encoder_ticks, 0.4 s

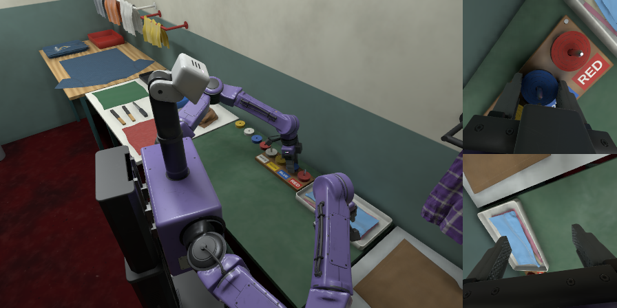R joints 107 74 97 128 -49 -109 -6, 442 -244 183, 33 9 -94, -94 -9 -34, 93. L joints 117 41 55 98 -53 -70 24, 554 171 42, 15 -14 -98, -70 -72 0, 53. Torso joints 612. Base. Camera -2 -633 887, 25 73 -63, 94 -35 -3
3261,2886,3156,3499,1487,803,1982,93,3384,2518,2673,3167,1445,1246,2316,53,612,0,0,2048

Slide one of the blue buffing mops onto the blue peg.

3261,2886,3156,3499,1487,803,1982,93,3379,2517,2669,3168,1437,1256,2315,53,612,0,0,2048
